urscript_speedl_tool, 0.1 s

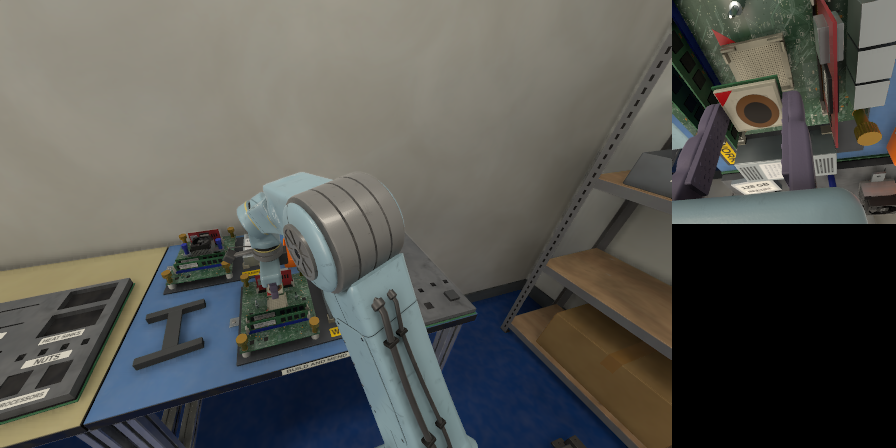R -161 456 454, 0 100 0, -28 0 96, 41. Camera 528, 0 53 85, 100 0 0

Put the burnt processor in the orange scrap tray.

speedl(in_tool([-0.074, 0.086, -0.087, 0.00, 0.00, 0.00]), a=5)
rq_move(130)
